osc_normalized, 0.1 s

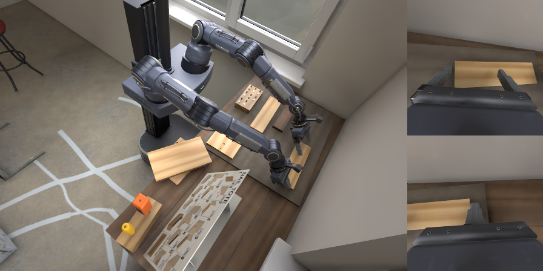R 812 -136 61, 64 5 -77, 7 -100 -1, 0. L 788 101 68, 64 -14 -75, -4 -99 14, 110. Base. Camera 653 -681 970, -26 47 -84, 79 60 9

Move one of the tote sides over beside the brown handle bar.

[0.000, 0.000, 0.000, 0.000, 0.000, 0.000, 1.00, 0.000, 0.000, 0.000, 0.000, 0.000, 0.000, -0.99, 0.000, 0.000, 0.000]
